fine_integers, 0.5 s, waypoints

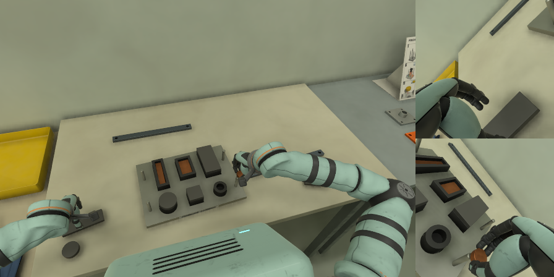R 506 -220 955, 0 0 -100, 99 12 0, 17, tips 13 26 104, 18 55 105, 3 55 105. L 512 268 912, 0 0 -100, -98 -18 0, 52, tips 12 -7 104, 18 -71 105, 3 -71 105. Base. Camera 105 17 1583, 66 -21 -72, -27 -96 3
50560,-22040,95475,20826,23506,-35,1696,1322,2556,10367,1840,5489,10492,313,5536,10496,51179,26830,91167,-24161,20068,-22,5165,1235,-692,10420,1774,-7095,10514,309,-7138,10516,0,0,0

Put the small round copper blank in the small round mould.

50844,-15885,92875,20809,23497,-42,254,1400,3682,10014,1769,4691,10271,353,5163,10380,51153,26939,91170,-24154,20093,-10,5110,1251,-760,10413,1772,-7115,10514,311,-7170,10517,-9,49,-4
